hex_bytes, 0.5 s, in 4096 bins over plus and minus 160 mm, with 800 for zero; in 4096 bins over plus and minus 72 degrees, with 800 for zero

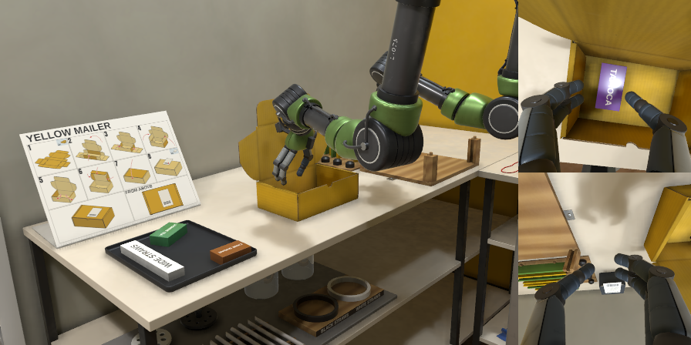R 335 340 1551, -28 91 32, -74 0 -67, 28, tips 0 -23 145, 12 22 146, -12 22 146. L 69 407 1365, -24 94 23, 71 1 70, 59, tips 0 39 145, 12 -37 147, -12 -38 147. Base. Camera 1306, -1 28 96, 100 5 0

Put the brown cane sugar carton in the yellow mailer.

8018007FF800800800C8B8008008008008008008008008006A51C27D898F7584C7884800800800800800800800800800800800800
